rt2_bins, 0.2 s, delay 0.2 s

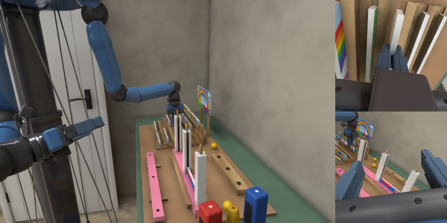R 402 -135 375, 21 98 7, 85 -22 48, 94. L 282 544 134, 1 0 -100, -78 -63 -1, 8. Base. Camera 873 -495 581, -50 81 -29, 86 52 -3

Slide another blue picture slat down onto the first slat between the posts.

0 128 128 128 128 128 128 0 159 110 147 128 128 128 255 128 128 128
